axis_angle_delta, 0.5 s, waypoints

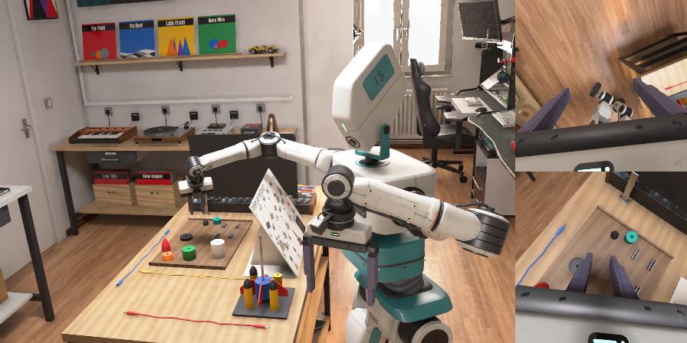R 521 -629 123, -3 -48 -87, -100 5 1, 35. L 365 393 283, 0 -1 -100, 70 -71 0, 128. Base. Camera 780 1282 890, -25 -92 -31, -96 29 -7

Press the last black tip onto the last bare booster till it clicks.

right position: -3.8 -7.5 -5.1; rotation: -0.16 -0.02 -0.99 7.9
left position: 0.0 0.0 0.0
base: 0.0 0.0 0.0
